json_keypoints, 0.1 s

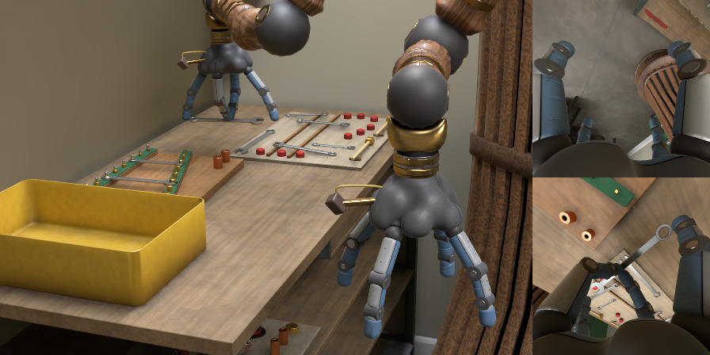R 282 -692 113, -3 5 -100, -71 -70 -1, 0, tips 0 -10 174, 115 0 177, 0 6 172, -116 0 177. L 477 328 105, 0 0 -100, 44 -90 0, 195, tips 0 110 179, 110 0 179, 0 -110 179, -110 0 179. Base. Camera 1157 1236 653, -43 -85 -32, -89 46 -2
{"right": {"points": [285.9, -697.6, 233.1, 289.4, -685.1, 113.4, 275.1, -699.1, 113.2], "thumb": [0.0, -10.2, 173.9], "index": [115.2, -0.1, 177.1], "middle": [0.4, 5.8, 172.1], "ring": [-115.6, 0.0, 177.0]}, "left": {"points": [477.4, 328.7, 224.8, 524.4, 231.8, 104.8, 429.3, 425.1, 104.8], "thumb": [0.0, 109.7, 178.8], "index": [109.8, 0.0, 178.8], "middle": [0.0, -109.8, 178.8], "ring": [-109.8, 0.0, 178.8]}, "base": [0.0, 0.0, 0.000]}

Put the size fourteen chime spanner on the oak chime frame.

{"right": {"points": [331.7, -670.3, 232.4, 336.5, -656.5, 112.8, 322.2, -670.5, 112.3], "thumb": [0.0, 1.1, 167.0], "index": [115.5, -0.1, 177.6], "middle": [0.2, -9.7, 160.6]}, "left": {"points": [477.5, 328.5, 224.6, 524.5, 231.6, 104.6, 429.4, 424.9, 104.6]}, "base": [0.0, -0.1, 0.000]}
